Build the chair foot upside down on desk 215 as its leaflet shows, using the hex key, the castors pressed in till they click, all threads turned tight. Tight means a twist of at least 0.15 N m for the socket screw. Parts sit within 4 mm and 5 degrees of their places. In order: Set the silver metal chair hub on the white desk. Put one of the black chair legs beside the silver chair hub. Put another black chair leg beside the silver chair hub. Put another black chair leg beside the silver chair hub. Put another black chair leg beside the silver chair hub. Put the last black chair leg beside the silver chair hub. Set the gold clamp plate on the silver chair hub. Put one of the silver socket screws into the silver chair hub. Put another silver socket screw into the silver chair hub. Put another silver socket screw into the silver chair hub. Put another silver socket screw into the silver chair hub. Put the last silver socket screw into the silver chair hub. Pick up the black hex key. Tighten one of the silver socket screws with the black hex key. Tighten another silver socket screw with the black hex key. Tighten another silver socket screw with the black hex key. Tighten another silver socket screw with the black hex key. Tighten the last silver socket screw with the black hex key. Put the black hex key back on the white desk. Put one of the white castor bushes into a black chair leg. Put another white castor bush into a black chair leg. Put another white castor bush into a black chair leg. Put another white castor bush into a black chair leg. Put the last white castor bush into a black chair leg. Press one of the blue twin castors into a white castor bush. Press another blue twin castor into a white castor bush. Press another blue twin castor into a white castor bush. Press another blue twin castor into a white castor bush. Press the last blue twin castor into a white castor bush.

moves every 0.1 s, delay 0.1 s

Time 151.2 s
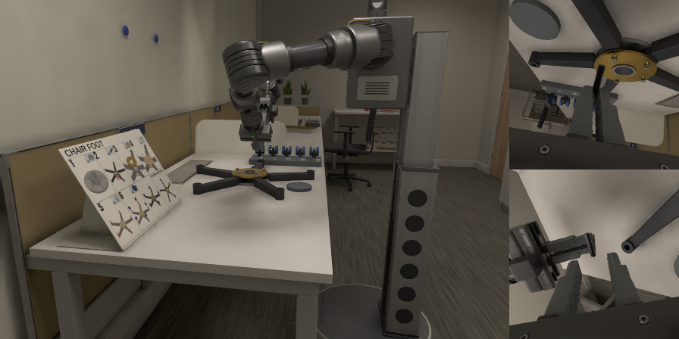C514 R508552603484572432518570569030e542478704 L506567589517571569403500524006e494494483

hold
hold
hold
R500505495
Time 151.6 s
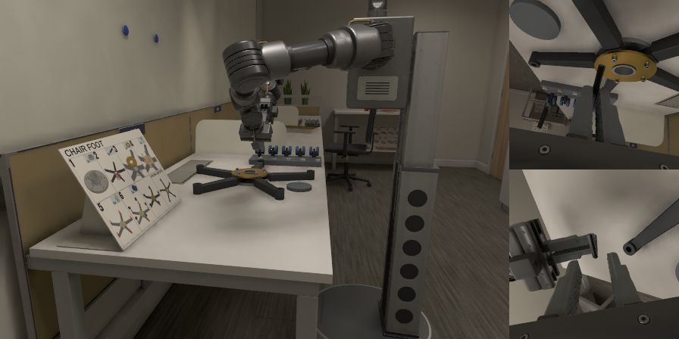C514 R508552603483571431517571569030e543479704 L506567589517571569403500524006e494494483

R500512489
R498518482
R496521480
R496515484
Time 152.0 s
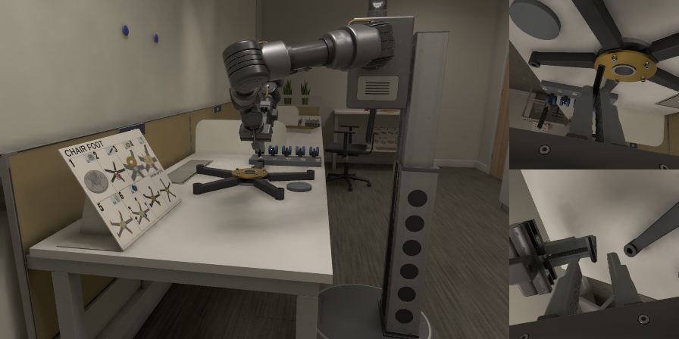C514 R508556599483571431517571569030e540482701 L506567589517571569403500524006e494494483

R498508492500501500500
hold
hold
hold
